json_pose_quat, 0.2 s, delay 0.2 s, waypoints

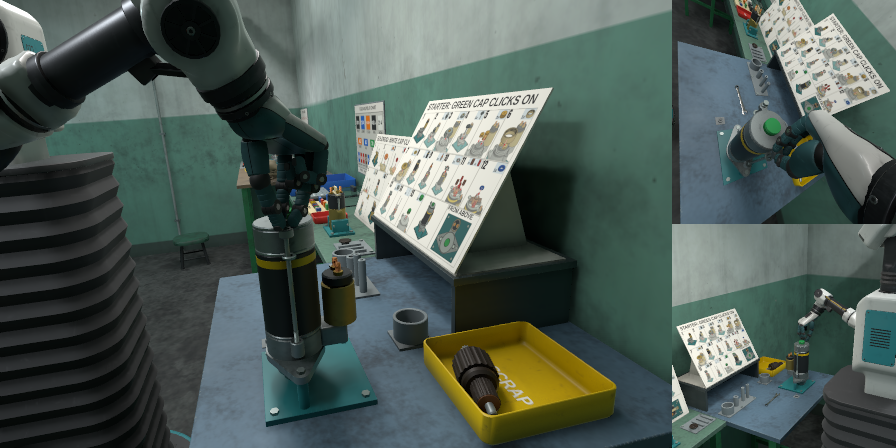R 488 -503 252, 0 -1 -100, 69 72 -1, 0, tips 14 38 124, 25 52 126, 6 53 125, -10 40 60, -21 40 55. Base. Camera 461 -973 361, 18 95 -25, 98 -20 -7
{"arm": {"position": [0.488, -0.503, 0.252], "rotation": [0.001, 0.371, 0.929, -0.006], "gripper": 0.000, "thumb": [0.014, 0.038, 0.124], "index": [0.025, 0.052, 0.126], "middle": [0.006, 0.053, 0.125], "ring": [-0.010, 0.040, 0.060], "little": [-0.021, 0.040, 0.055]}, "base": [0.000, 0.000, 0.000]}

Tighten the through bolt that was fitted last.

{"arm": {"position": [0.488, -0.501, 0.251], "rotation": [0.002, 0.660, 0.751, -0.001], "thumb": [0.016, 0.047, 0.121], "index": [0.022, 0.045, 0.123], "middle": [0.006, 0.050, 0.123], "ring": [-0.010, 0.040, 0.058], "little": [-0.021, 0.040, 0.052]}}
